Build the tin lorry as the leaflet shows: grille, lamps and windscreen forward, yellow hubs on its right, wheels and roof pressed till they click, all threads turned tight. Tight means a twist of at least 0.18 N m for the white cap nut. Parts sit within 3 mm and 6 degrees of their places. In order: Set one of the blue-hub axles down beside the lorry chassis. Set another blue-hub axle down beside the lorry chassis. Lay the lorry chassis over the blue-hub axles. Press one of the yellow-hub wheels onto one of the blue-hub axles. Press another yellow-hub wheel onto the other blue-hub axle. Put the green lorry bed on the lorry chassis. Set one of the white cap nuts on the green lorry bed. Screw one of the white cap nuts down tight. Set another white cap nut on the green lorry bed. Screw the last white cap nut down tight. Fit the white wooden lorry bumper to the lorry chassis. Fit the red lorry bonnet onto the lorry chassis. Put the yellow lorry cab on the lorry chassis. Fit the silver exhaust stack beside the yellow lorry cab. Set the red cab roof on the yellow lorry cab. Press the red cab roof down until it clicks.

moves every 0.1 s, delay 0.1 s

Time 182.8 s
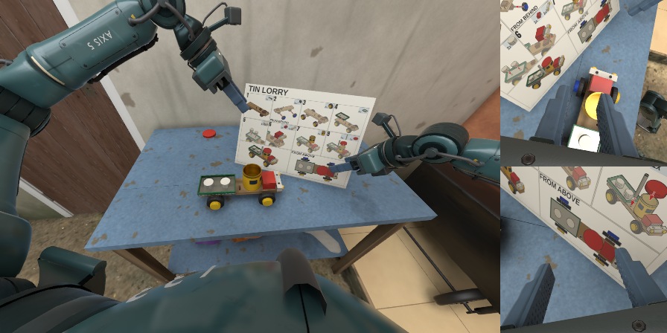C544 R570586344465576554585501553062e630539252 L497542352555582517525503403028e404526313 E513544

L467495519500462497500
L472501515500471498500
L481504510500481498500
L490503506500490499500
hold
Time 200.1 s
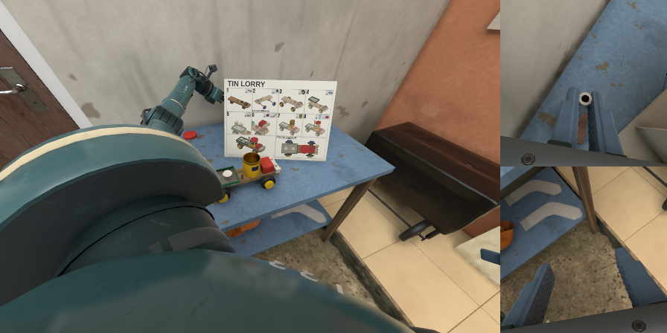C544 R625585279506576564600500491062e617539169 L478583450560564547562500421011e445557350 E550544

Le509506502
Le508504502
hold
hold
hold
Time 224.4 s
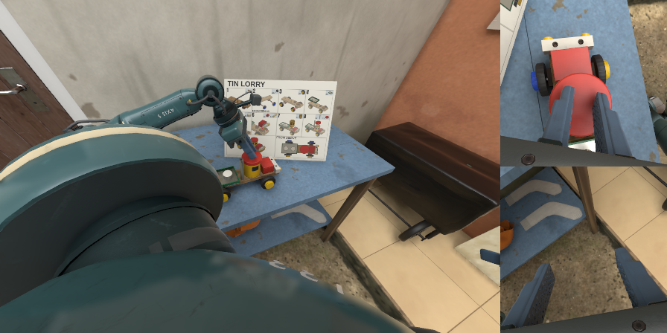C544 R625585279506576564600500491062e617539169 L505583352548588498497500400020e411557327 E550544

L500508499
L500511500
L499514500
L499516500
L499518500
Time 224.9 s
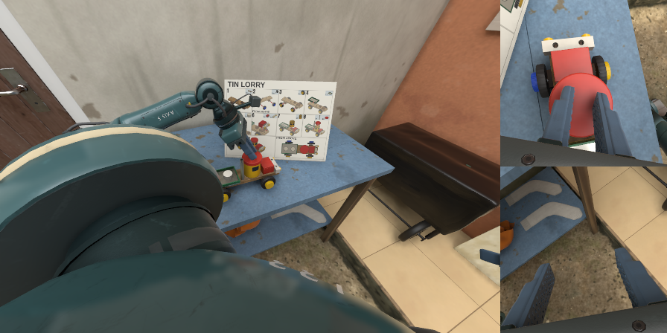C544 R625586280506576564600500491062e617539170 L505584353549587499497501400020e411558327 E550544

L500519500
L499520500
L499521500
hold
hold
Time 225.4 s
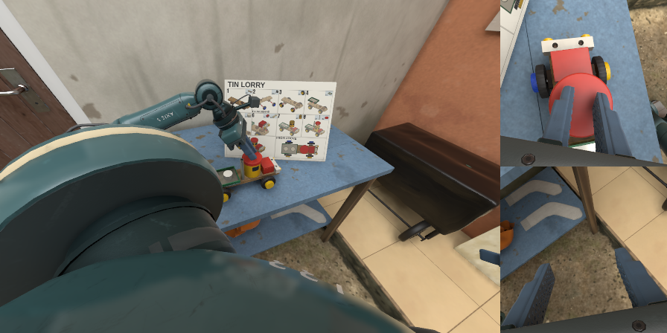C544 R625586280506576564600500491062e617539170 L505584353550586499497501400020e411558326 E550544

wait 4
L499522500
hold
hold
hold
L499520500
L500516500
L500511500
L500507500
L500505500
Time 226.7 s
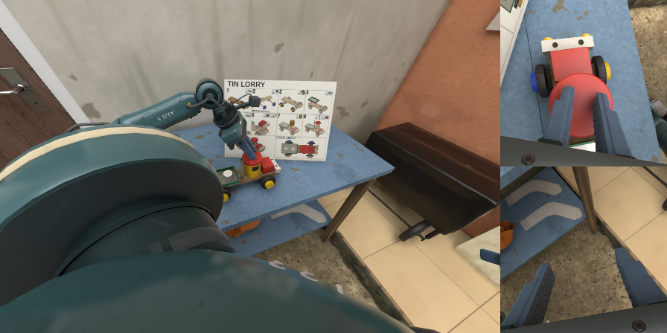C544 R625585280506576564600500491062e617539170 L505584353549587499497500400020e411558326 E550544

L500503500
L500502500
hold
hold
L500490500
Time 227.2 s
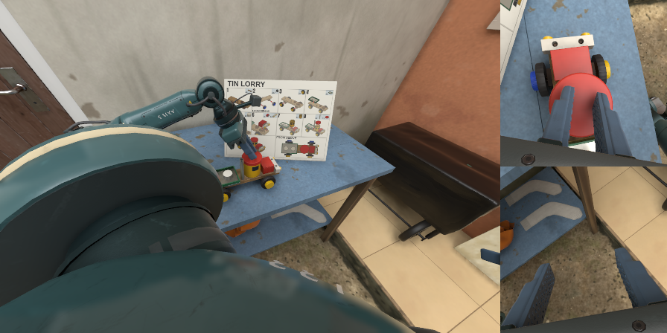C544 R625585279506576564600500491062e617539169 L505583352548588498497500400020e411557327 E550544

L498478500500500500540
L488471503500500500540
L476469506500500500540
L462469509500500500540
L450469511500500500540
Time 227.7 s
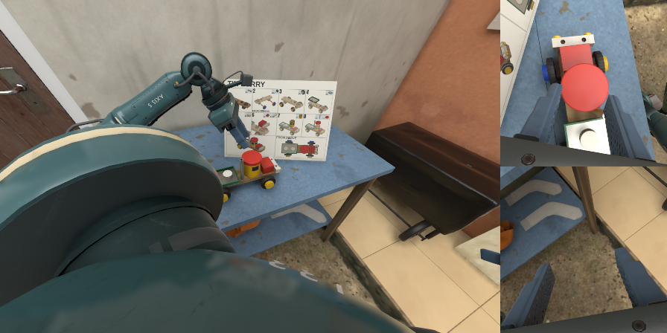C544 R625585279506576564600500491062e617539169 L497570354548588499497500400048e412558327 E550544

L446471512499500500537e495507490
L449473512e490494490
L460479509e490488492
L472485506e494492496
L486493503
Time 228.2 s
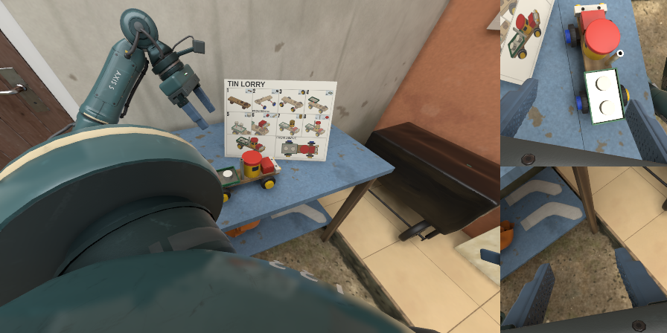C544 R625585279506576564600500491062e617539169 L472555360549587498497499400090e408560321 E550544

hold
hold
hold
hold
hold
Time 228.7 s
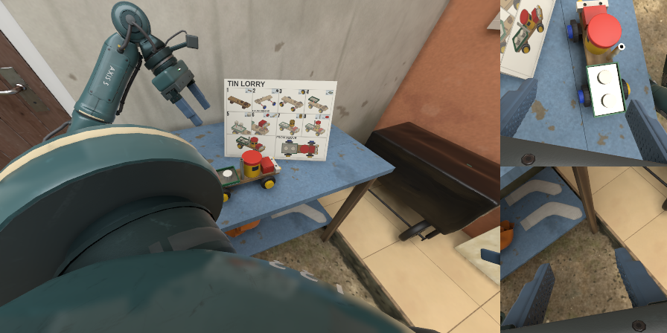C544 R625585279506576564600500491062e617539169 L470554360548588498497499400090e408559321 E550544

hold
hold
hold
hold
hold
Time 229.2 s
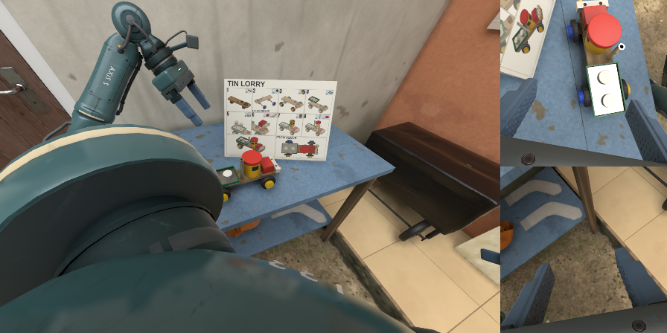C544 R625585279506576564600500491062e617539169 L470554360548588498497499400090e408559321 E550544

done
